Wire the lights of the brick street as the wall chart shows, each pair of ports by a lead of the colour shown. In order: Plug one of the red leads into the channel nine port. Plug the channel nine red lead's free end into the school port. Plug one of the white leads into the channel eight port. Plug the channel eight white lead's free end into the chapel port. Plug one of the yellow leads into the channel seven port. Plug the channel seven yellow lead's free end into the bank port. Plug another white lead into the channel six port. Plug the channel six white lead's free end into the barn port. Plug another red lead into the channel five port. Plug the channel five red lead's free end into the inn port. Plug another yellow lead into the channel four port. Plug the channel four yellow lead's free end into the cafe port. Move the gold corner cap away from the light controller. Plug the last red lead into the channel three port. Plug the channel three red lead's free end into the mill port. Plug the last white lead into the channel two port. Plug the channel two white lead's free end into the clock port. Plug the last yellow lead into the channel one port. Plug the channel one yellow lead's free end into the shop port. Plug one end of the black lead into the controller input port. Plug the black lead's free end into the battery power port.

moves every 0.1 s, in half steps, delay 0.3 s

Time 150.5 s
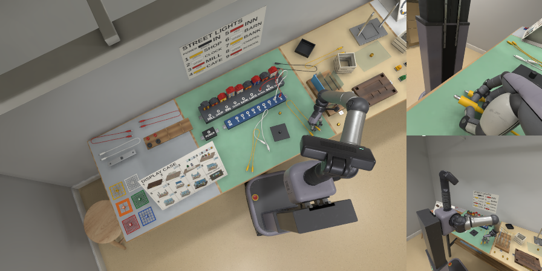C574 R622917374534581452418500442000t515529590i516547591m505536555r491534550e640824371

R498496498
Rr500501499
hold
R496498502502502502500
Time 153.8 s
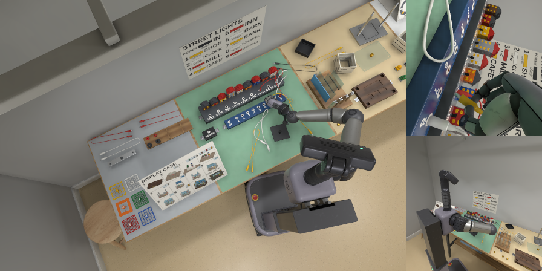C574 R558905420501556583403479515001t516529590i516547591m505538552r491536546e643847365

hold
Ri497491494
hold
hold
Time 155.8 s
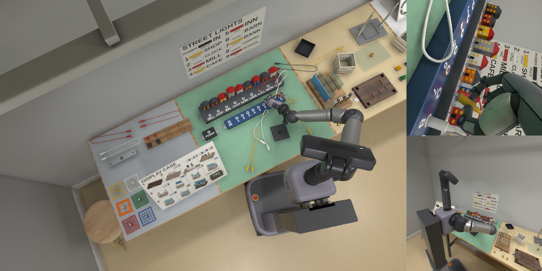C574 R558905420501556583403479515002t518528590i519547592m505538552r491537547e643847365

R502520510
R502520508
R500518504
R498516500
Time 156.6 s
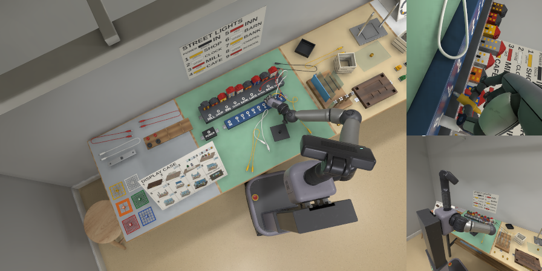C574 R558909422501555583403480515002t519528590i519546592m505538552r491537547e642849365

Rt501513493i499487491
Rt502515492i501486490
Rt502517490i502486490
Rt503519489i503485489
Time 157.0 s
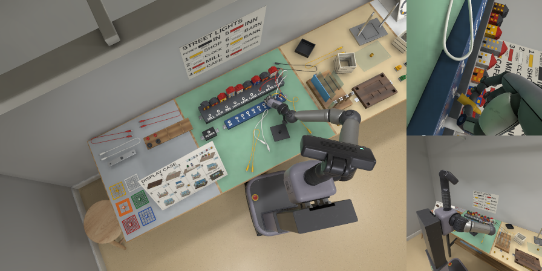C574 R558911422501555583403480515002t518528590i518546592m505538552r491537547e641850365

Rt503521487i504483488
hold
R494500500
R494502498
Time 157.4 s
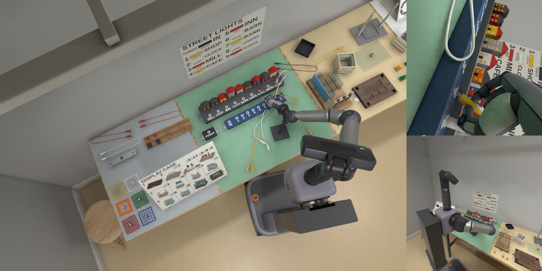C574 R558911422501556583403480515001t518529590i516546591m505538552r491537547e641850365

R492502494
R491502488
R489504485
R487506483
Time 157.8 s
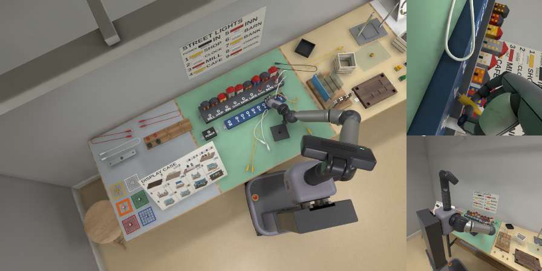C574 R558911422501555583403480515001t517529590i516546591m505538552r491537547e641850365

R487508483
R489512485500500502500
R490516490
R492518492500500504500e500522490
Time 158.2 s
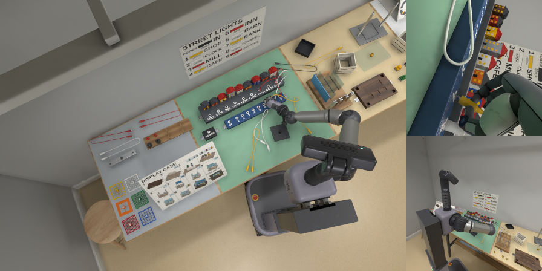C574 R557911421501555583403480515001t515529590i516546591m505538552r491537547e641850365

R494520494
R496520496500498504500
R496520496
R496520496
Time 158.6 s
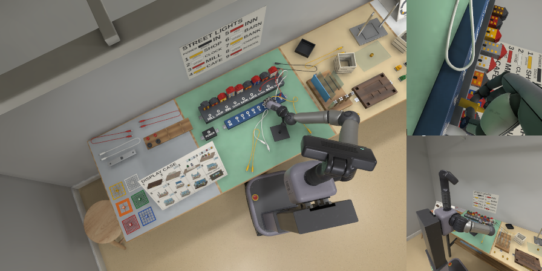C574 R557912420501554584403479515001t514529590i516546591m505538552r491537547e640851365

R496522496498500502500t504520487i504482486
hold
hold
hold
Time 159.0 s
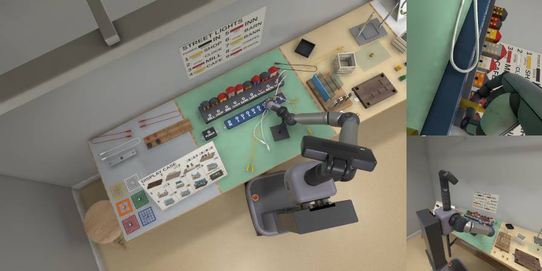C574 R557913420499554584404477514001t513529590i516546591m505538552r491537547e640853364

hold
R498514498
hold
R498508496
R498502496
R498498496
R498496496
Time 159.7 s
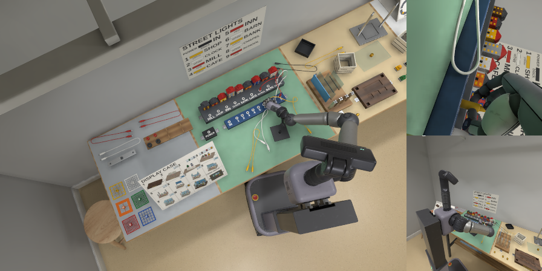C574 R556914420499554584404476514000t511529590i516547591m505538552r491537547e640854364

R498494496
R498492496
Rt507520486
hold
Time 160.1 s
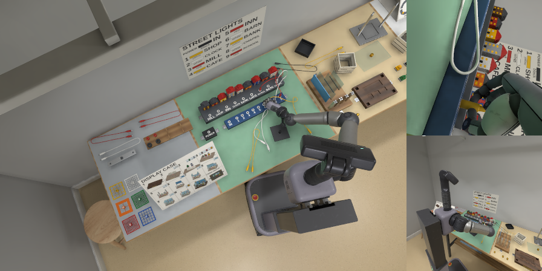C574 R556913420499555584404476515000t511529590i516547592m505538552r491537547e640853364

hold
hold
R498498496t504511494i502490494
Rt499500500i500499500
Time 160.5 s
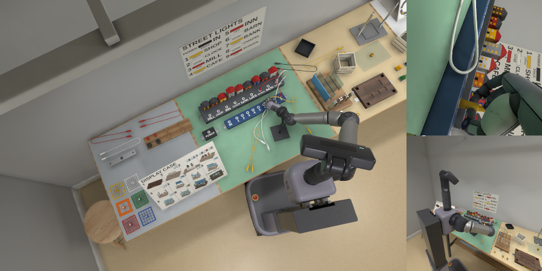C574 R556913420499555584404477515001t512529591i516546591m505538552r491537547e641853364

Rt500499500i500501500
R498498496t500497500i500503500
R498494496t500497499i500503499
R498486492498500500500t501493500i500508499m500499502r500499502
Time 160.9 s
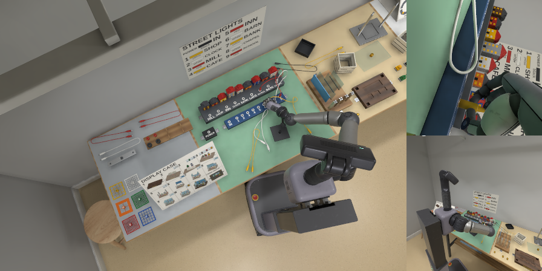C574 R556913420499555584404477514002t512528591i515547592m505538552r491537547e641853364

R497476482496498500500t502496500i499507500m500498506r500498505
R495466472492498500500t502499500m500499507r500498505
R492450456484496501500m500499506r500498505
R489434441476494503500t501501500m500500505r500499504e530450505
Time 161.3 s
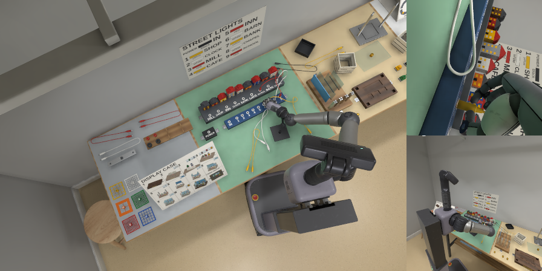C574 R556913419499555584404476514006t512525590i515550591m505538552r491537547e641852364

R487422433472492505500e534442504
R487418431470492505500r500500502
R489428443476494505500
R492446460482496503500
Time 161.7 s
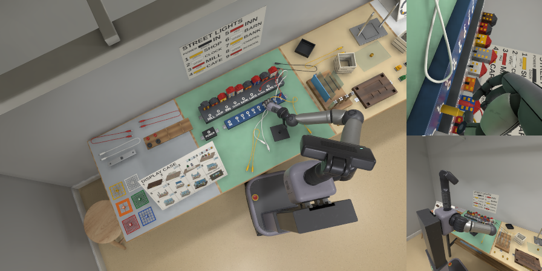C574 R555905413497561579404477514011t514523591i514556592m505536560r491534554e644846365

R495468476
hold
hold
hold
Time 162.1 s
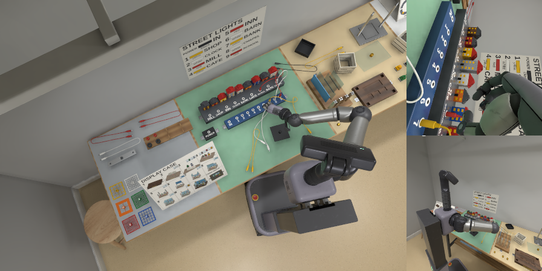C574 R554894403493572569404477514011t514523591i514556592m505536562r491534555e648837366

hold
R504502498496496500500
R512504495490490498500
R527512489478482497500
R541518484468474497500
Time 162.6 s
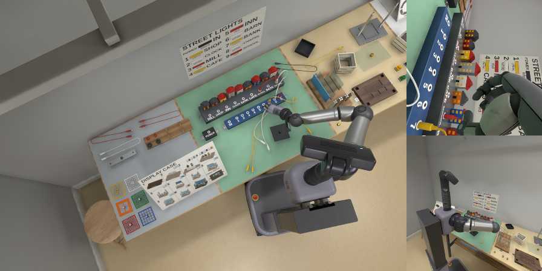C574 R554892401492573568404477514011t514523591i514556592m505536562r491534555e649836366

R551522478458466494500
R557524475450462492500
R561526473446460490500
R565526477445462487500
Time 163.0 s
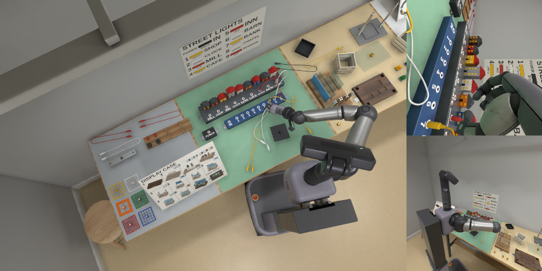C574 R556894400489578562403479510011t514523591i514556592m505536562r491534555e653831364

R571524481445464485500
R575524483445464481500
R575524479445464477500
R573526477443462473500e387478525
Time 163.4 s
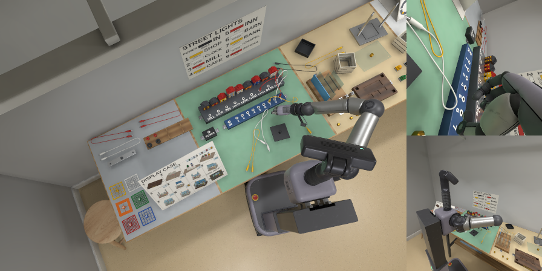C574 R565899395482592535402484493011t514523591i514556592m505536562r491534555e650813365

R571528475443462469500
R569530473443462467500
R567530473444464465500
R569530471446466463500
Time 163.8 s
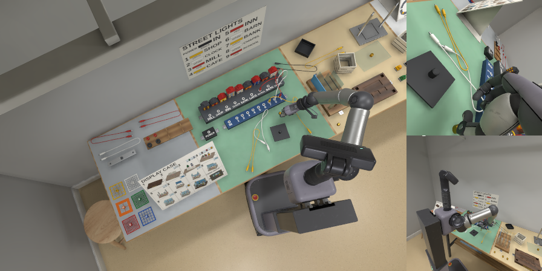C574 R579904390489599498404489475011t514523591i514556592m505536562r491534555e633802369

R572532469452470466500
R576532467459474468500
R572530469469480477500
R563526473481488483500
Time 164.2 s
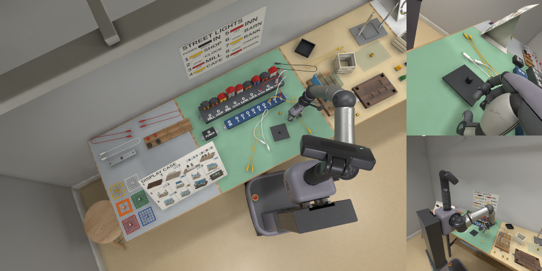C574 R591909385511594467410496458011t514523591i514556592m505536562r491534555e619809373

R547520480488494491500
R529512485
R514506491
hold
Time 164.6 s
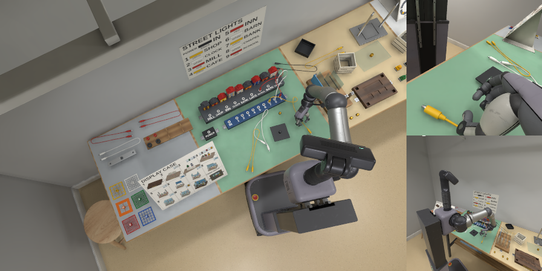C574 R604914380530582452415499447011t514523591i514556592m505536562r491534555e615819374

hold
hold
R502504492
R509510484
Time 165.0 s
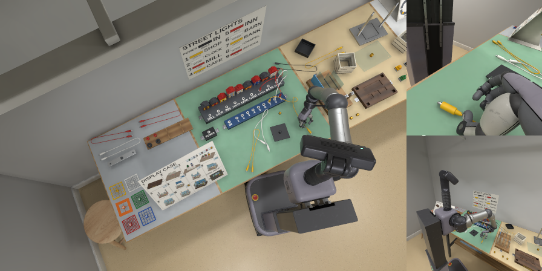C574 R608916379531581450416499446011t514523591i514556592m505536562r491534555e617821374

R515522475502500498500
R520530467
R517534469
R513532475
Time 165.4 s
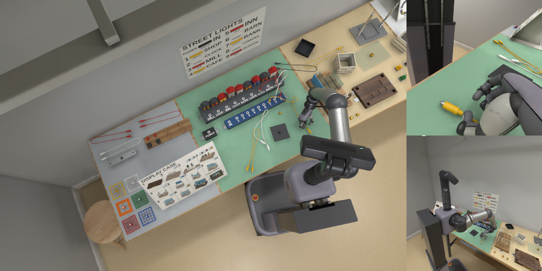C574 R609916378531581450416499446011t514523591i514556592m505536562r491534555e617821374

R509526484
R504518490
R500510496
hold
